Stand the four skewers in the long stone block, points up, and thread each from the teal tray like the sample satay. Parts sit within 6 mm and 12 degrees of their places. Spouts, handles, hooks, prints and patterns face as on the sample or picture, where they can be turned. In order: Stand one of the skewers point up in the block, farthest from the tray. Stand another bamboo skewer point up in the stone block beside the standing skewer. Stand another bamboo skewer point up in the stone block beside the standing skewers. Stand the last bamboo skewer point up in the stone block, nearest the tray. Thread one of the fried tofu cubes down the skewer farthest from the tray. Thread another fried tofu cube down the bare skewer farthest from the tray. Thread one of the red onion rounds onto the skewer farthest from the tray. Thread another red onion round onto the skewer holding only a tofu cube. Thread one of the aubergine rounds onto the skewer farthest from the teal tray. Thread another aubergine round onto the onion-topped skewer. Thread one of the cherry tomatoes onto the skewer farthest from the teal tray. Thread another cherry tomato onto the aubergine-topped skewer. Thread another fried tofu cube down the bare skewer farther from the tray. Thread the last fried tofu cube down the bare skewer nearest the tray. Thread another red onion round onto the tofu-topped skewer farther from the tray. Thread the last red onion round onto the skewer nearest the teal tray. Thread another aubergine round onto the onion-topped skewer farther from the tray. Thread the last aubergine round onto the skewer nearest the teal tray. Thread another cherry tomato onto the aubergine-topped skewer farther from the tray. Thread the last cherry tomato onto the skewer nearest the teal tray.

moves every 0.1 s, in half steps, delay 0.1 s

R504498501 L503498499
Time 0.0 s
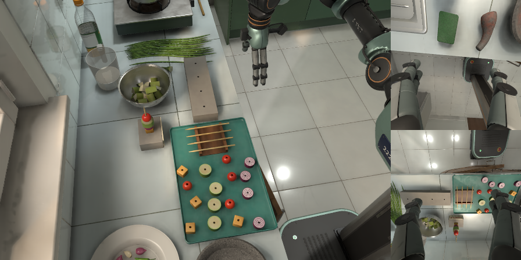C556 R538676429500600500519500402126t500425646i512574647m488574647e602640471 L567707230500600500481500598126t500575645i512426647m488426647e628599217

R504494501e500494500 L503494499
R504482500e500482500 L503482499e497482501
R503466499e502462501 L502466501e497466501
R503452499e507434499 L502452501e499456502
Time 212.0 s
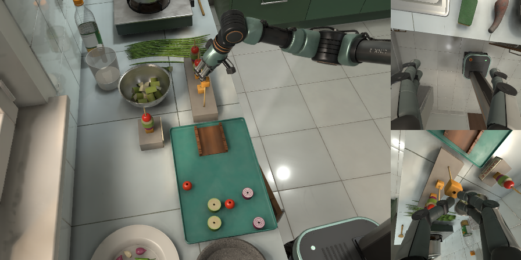C556 R502700443466593516426484435003t500490644i512510646m488509646e598669436 L589685216500600500478500598126t500575645i512426647m488426647e651577205

R501522503t500500501i500500501m500500501
R499536502t500502499i500498499m500498499
R501552503t500497502i500501501m500501501
R501562503i500502501
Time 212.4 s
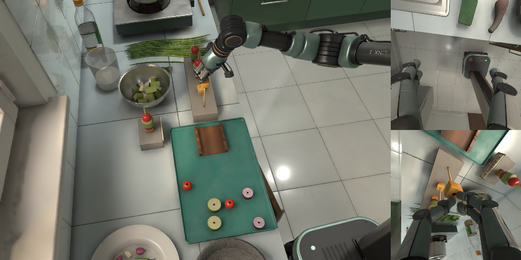C556 R502704443466593516424483437000t500492644i512509646m488509646e598671435 L589685216500600500478500598126t500575645i512426647m488426647e651577205

R501570503t500494503i500503502m500502501
R502572501t500495502i500503502m500501500
R502570501t500495502
R502570501
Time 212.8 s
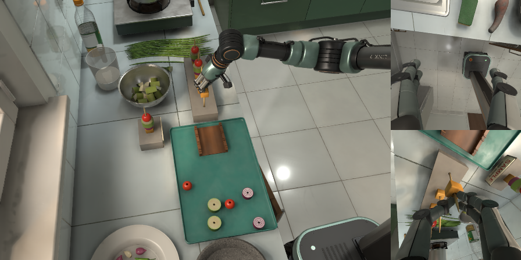C556 R501719443466593516424483437003t500490645i512510646m488510647e600677432 L589685216500600500478500598126t500575645i512426647m488426647e651577205

R504568501
R504556501
R504542501
R502524501
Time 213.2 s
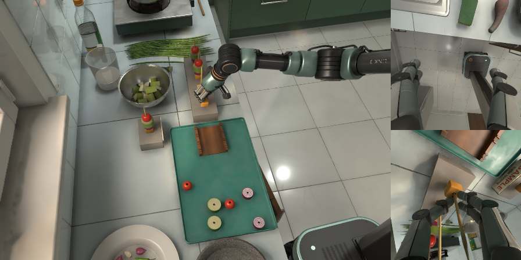C556 R501731443466593516424483437005t500488646i512511647m488510647e601680429 L589685216500600500478500598126t500575645i512426647m488426647e651577205

hold
R504500501
R504496501
hold
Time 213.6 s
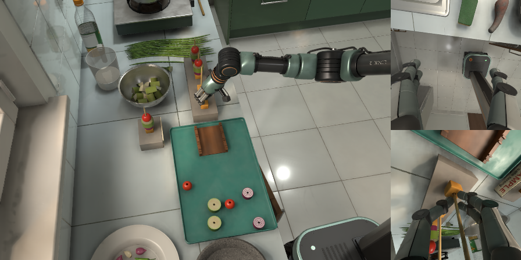C556 R502732443466593516424484437006t500487646i512511647m488510647e601680429 L589685216500600500478500598126t500575645i512426647m488426647e651577205

Rt500499500i500499499
Rt500501500
hold
Rt500502499
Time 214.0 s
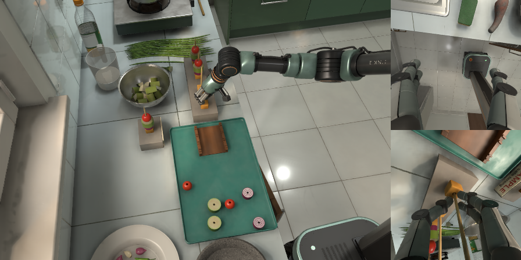C556 R502732443466593516424484437007t500486646i512511647m488510647e601680429 L589685216500600500478500598126t500575645i512426647m488426647e651577205

hold
hold
hold
hold
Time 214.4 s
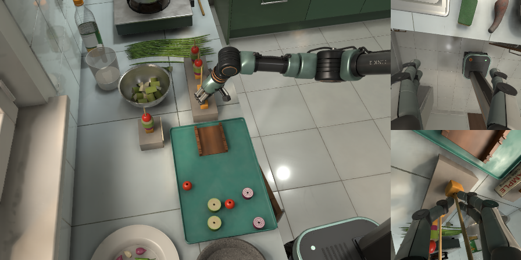C556 R502732443466593516424484437005t500488645i512510646m488510647e601680429 L589685216500600500478500598126t500575645i512426647m488426647e651577205

R505496498500492500500t500497500i500504500m500504500
R508494497500482500500t500488500i500512500m500512500
R513492494500472500500t500482500i500518500m500518500
R516490493500466500500
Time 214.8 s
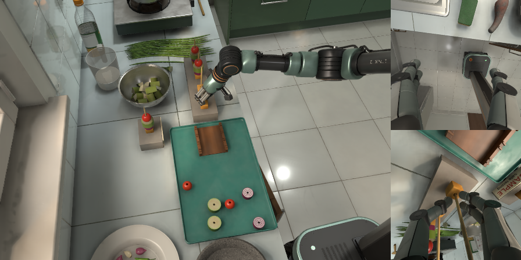C556 R503732443465593512433484428024t500479646i512519647m488519647e603679431 L589685216500600500478500598126t500575645i512426647m488426647e651577205

R517490494500464500500
R520490493500466500500
R531488497500474500500
R542486497500480500500
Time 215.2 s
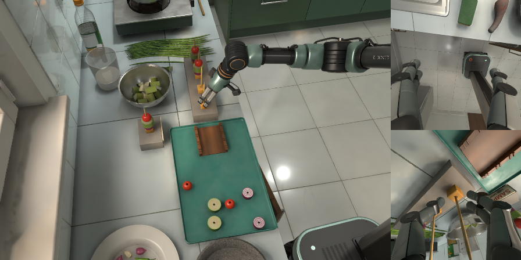C556 R506730441463593504450484415041t500470645i512528647m488528647e607677436 L589685216500600500478500598126t500575645i512426647m488426647e651577205

R552486484500486500500
R556488462500488500500
R547494432501484498500
R535502408501480496500
